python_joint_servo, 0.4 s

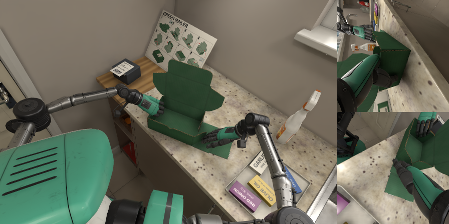R joints 95 83 -85 96 109 -83 -54, 432 -407 955, -16 -23 -96, 36 89 -27, 30, tips 56 104 74, 26 144 96, 4 153 102, -17 143 99, -40 123 85. L joints 94 23 -92 77 113 -40 -91, 599 -79 944, 59 -27 -76, 45 89 4, 3, tips 17 -37 124, 25 -56 126, 4 -54 124, -12 -51 122, -27 -52 109. Torso joints 236. Base. Camera -49 -207 1708, 65 7 -76, 17 -98 5
right.servo_j([1.661, 1.443, -1.478, 1.674, 1.900, -1.448, -0.936])
right.gripper.move(0.030)
right.move_thumb(0.056, 0.104, 0.074)
right.move_index(0.026, 0.144, 0.096)
right.move_middle(0.004, 0.153, 0.102)
right.move_ring(-0.017, 0.143, 0.099)
right.move_little(-0.040, 0.123, 0.085)
left.servo_j([1.636, 0.403, -1.612, 1.347, 1.972, -0.690, -1.582])
left.gripper.move(0.003)
left.move_thumb(0.017, -0.037, 0.124)
left.move_index(0.025, -0.056, 0.126)
left.move_middle(0.004, -0.054, 0.124)
left.move_ring(-0.012, -0.051, 0.122)
left.move_little(-0.027, -0.052, 0.109)
torso.move(0.236)
base.move(0.000, 0.000, 0.000)

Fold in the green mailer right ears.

right.servo_j([1.779, 1.136, -1.566, 1.486, 1.830, -1.562, -0.855])
right.move_index(0.027, 0.144, 0.096)
right.move_middle(0.004, 0.154, 0.102)
right.move_ring(-0.018, 0.145, 0.098)
right.move_little(-0.040, 0.124, 0.084)
left.servo_j([1.627, 0.400, -1.615, 1.342, 1.970, -0.690, -1.599])
left.gripper.move(0.000)
left.move_thumb(0.019, -0.068, 0.108)
left.move_index(0.020, -0.037, 0.118)
left.move_middle(0.005, -0.047, 0.121)
left.move_ring(-0.011, -0.047, 0.120)
torso.move(0.233)
